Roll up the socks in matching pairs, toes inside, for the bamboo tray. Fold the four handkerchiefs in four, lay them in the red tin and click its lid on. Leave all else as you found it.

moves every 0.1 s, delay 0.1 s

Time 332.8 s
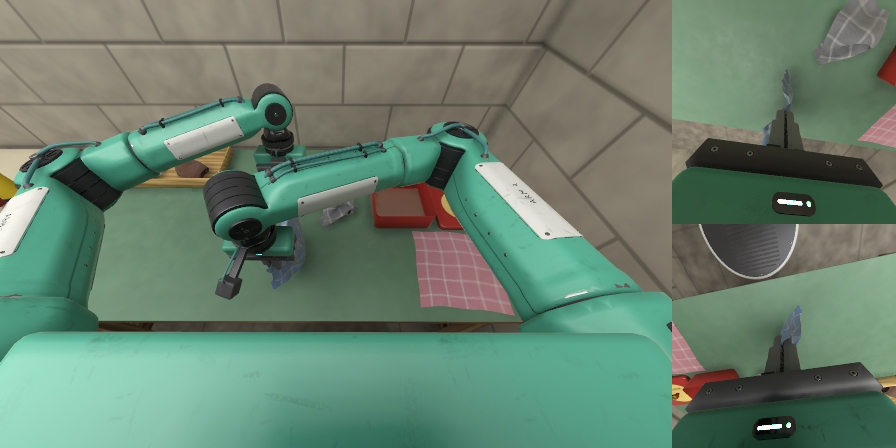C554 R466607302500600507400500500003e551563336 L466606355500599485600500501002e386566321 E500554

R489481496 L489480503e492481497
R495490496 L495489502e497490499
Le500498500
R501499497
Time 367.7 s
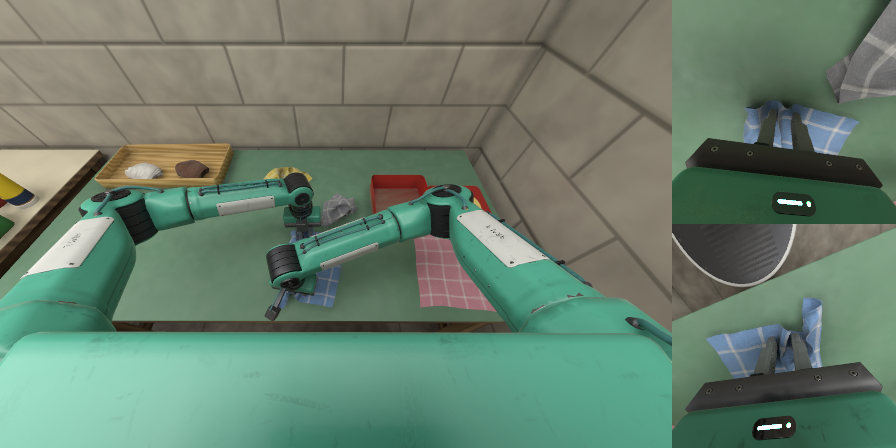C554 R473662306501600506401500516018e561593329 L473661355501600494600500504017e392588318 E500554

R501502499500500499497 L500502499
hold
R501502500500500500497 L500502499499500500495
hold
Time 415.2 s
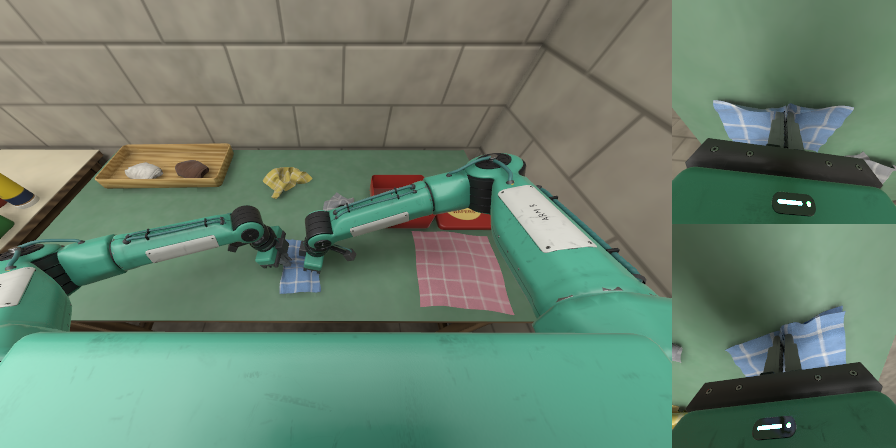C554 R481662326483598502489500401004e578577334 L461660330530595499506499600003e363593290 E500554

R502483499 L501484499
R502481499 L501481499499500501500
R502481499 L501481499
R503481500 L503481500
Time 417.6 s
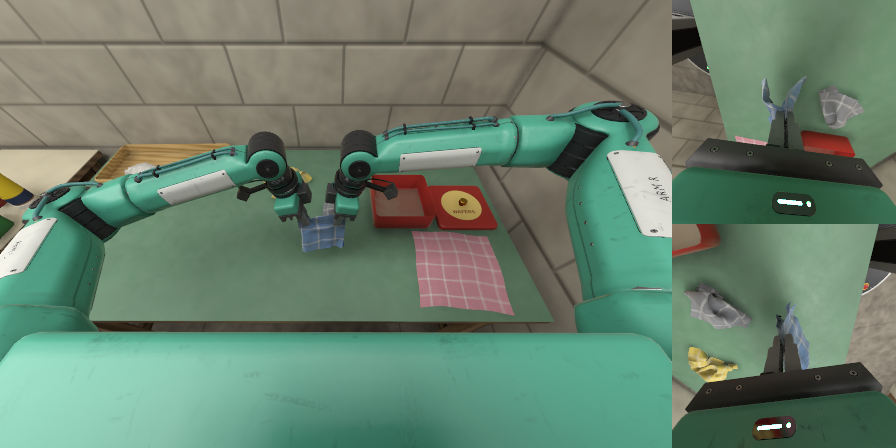C554 R500619339481598500501500400004e602550330 L479619340525597500499501600003e379581312 E500554

hold
hold
hold
hold
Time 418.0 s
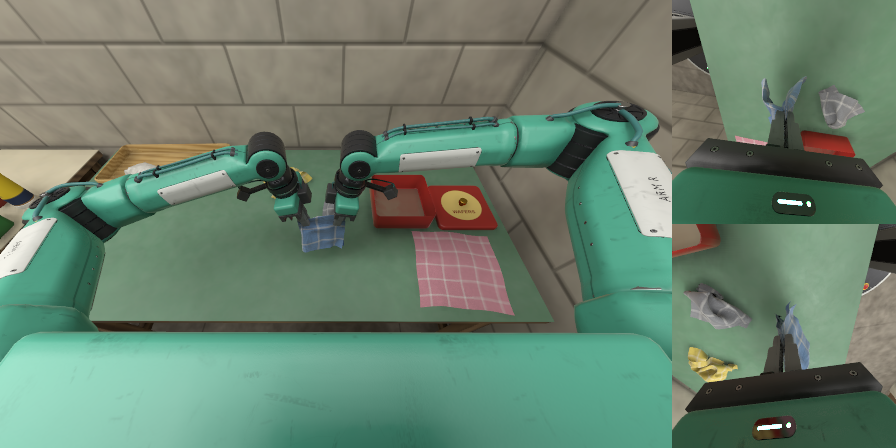C554 R499619339481598500501500400004e602550330 L479619340525597500499501600003e379581312 E500554

hold
B500498500
B500488500
B500472500
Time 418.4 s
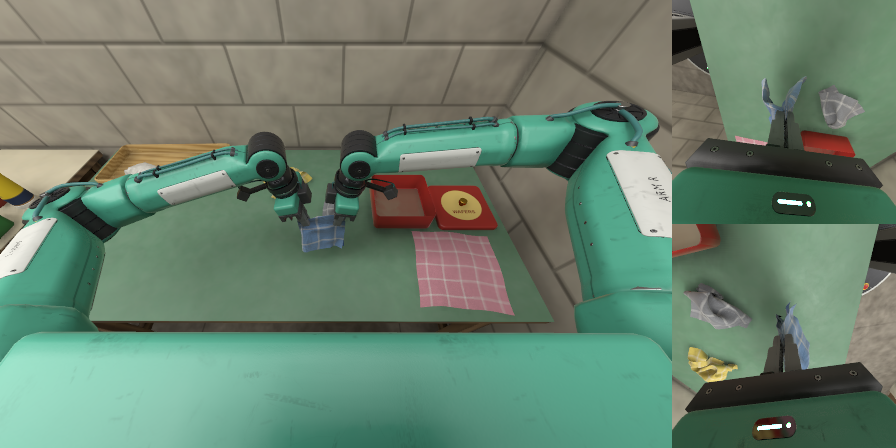C554 R500619339481598500501500400004e602550330 L479619340525597500499501600003e379581312 E500554

B500458500
B500452500
B500454499
B500465500
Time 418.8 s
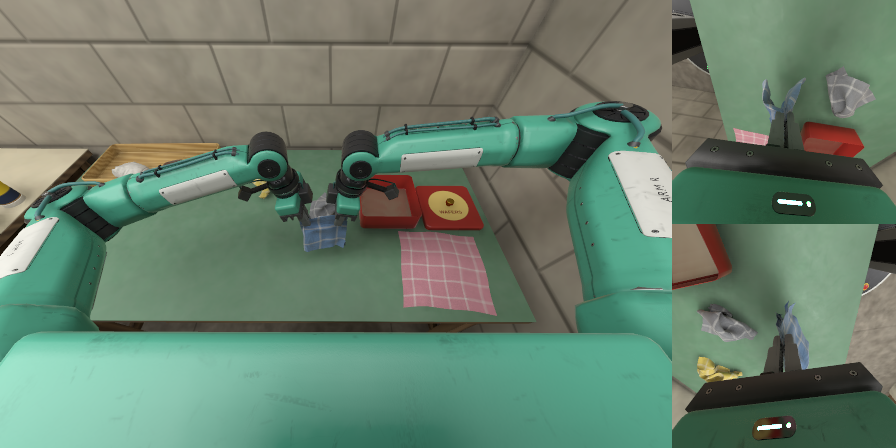C554 R500619339481598500500500400004e602550329 L480619340524597500499501600003e380581313 E500554

B500482500
hold
hold
hold
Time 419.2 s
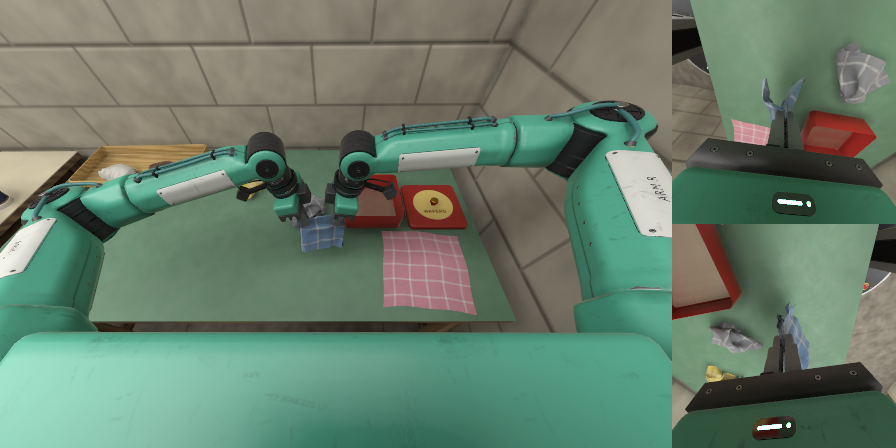C554 R498619339481598500501500400004e600550330 L478619340524597500499501600003e377581312 E500554

hold
hold
hold
hold
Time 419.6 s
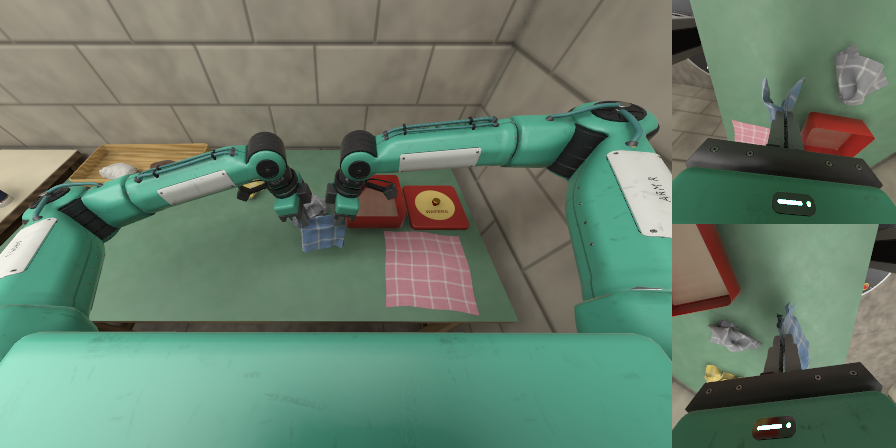C554 R499619339481598500501500400004e601550330 L479619340524597500499501600003e379581312 E500554

hold
L500499499
hold
hold
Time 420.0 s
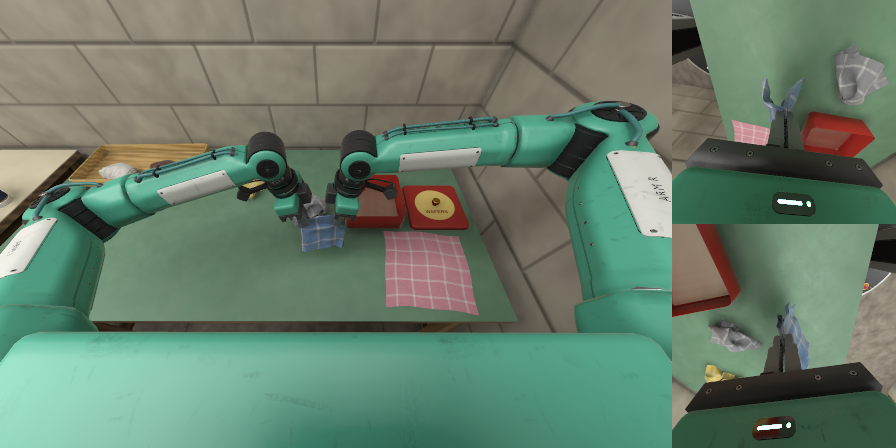C554 R500619339481598500501500400004e602550330 L479619340525597500499501600003e379581313 E500554

hold
R511499502500500499500 L510500502500500499500
R522500506499500497500 L522500506
R533501509498500496500 L533500509499500499500
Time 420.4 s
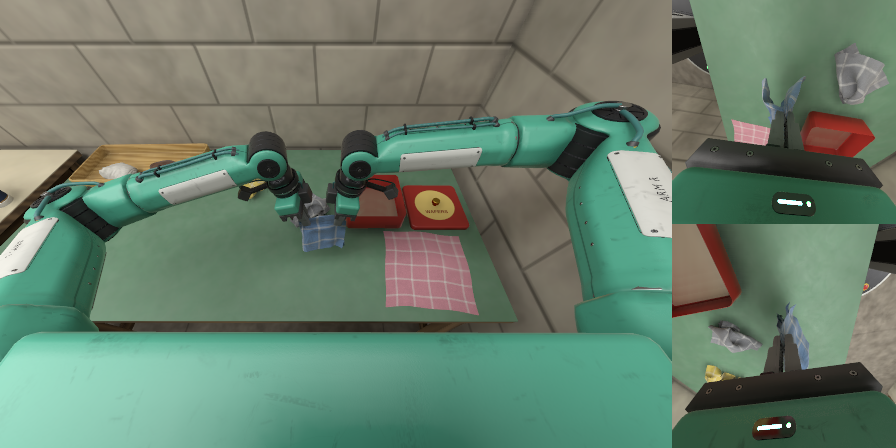C554 R501619339482598500501500400004e603550329 L481619340525597499499501600003e381581313 E500554

R539501511498500495500 L539500511499500498500
R539501512499500495500 L539501511499500497500
R536502512498499495500e517496490 L536501511499499497500
R531503511497499496500 L531502511497499498500
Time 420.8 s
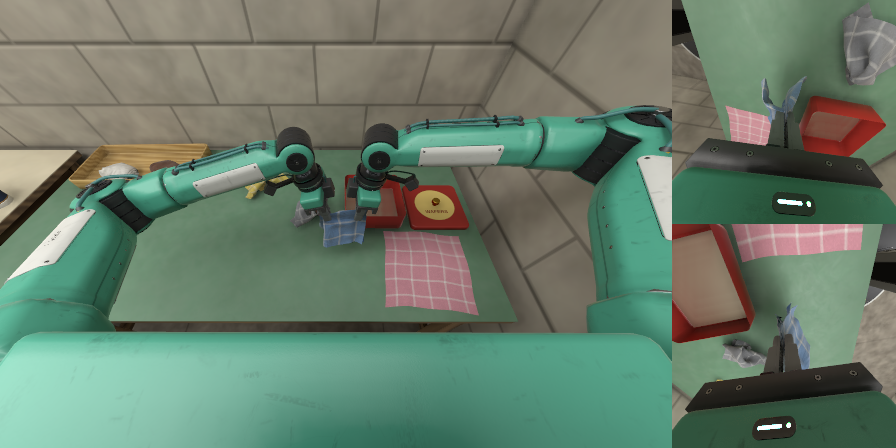C554 R515620344488599498501498400004e611550324 L495619345528596498500503600003e393583320 E500554

R526503510496500498500 L526503510496500499500
R523505509495500500500 L523505509496500500500
R522507509495500500500 L522507509496500500500
R519509509496500500500 L519508509496500500500
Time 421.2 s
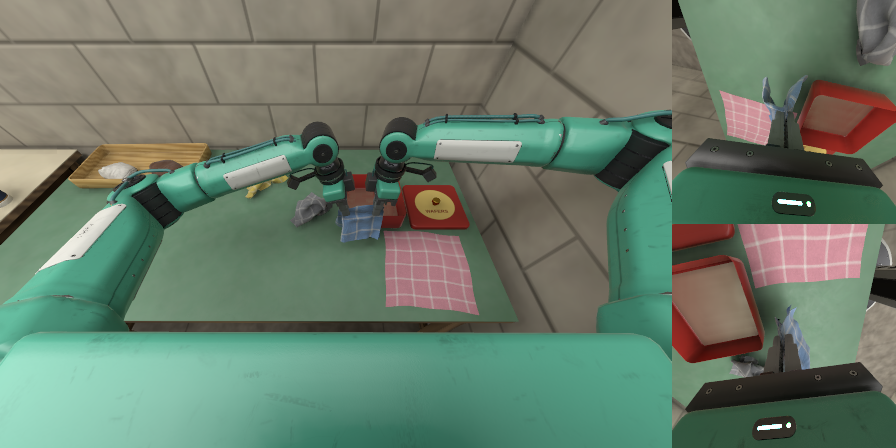C554 R527621349491599491501492400004e618550321 L507620350529595493499508600003e405584325 E500554

R515509510496500500500 L515509510496500500500
R511509512496500499500 L511509512496500499500
R509510514496500499500 L508510513496500499500e515501503
R506511514496500500500 L506511514496500500500
